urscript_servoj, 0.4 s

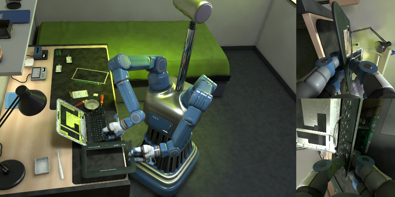R joints 6 59 31 105 68 -84 129, 562 -137 62, 54 -57 -62, -51 36 -78, 0, tips 0 -11 115, 15 9 120, -16 7 119. L joints 4 54 -10 107 118 63 6, 587 66 69, 66 -73 -18, 10 -15 98, 0, tips 0 11 116, 15 -10 120, -16 -7 119. Torso joints 57. Camera 1386 570 1324, -65 -37 -67, -56 82 9
servoj([0.0998, 1.0256, 0.5419, 1.8314, 1.1951, -1.4632, 2.2524]) # right
rq_move(255) # right
set_thumb([0.000, -0.011, 0.115]) # right
set_index([0.015, 0.009, 0.120]) # right
set_middle([-0.016, 0.007, 0.119]) # right
servoj([0.0752, 0.9500, -0.1832, 1.8748, 2.0561, 1.0961, 0.1089]) # left
rq_move(255) # left
set_thumb([0.000, 0.011, 0.116]) # left
set_index([0.015, -0.010, 0.120]) # left
set_middle([-0.016, -0.007, 0.119]) # left
set_torso([0.057])

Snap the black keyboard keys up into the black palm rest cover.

servoj([0.1006, 1.0278, 0.5419, 1.8330, 1.1941, -1.4626, 2.2569]) # right
set_thumb([0.000, 0.010, 0.097]) # right
set_index([0.017, -0.015, 0.102]) # right
set_middle([-0.015, -0.011, 0.106]) # right
servoj([0.1053, 1.0552, -0.1817, 1.8135, 2.0595, 1.1115, 0.0730]) # left
set_thumb([-0.001, -0.007, 0.102]) # left
set_index([0.017, 0.009, 0.107]) # left
set_middle([-0.015, 0.015, 0.104]) # left
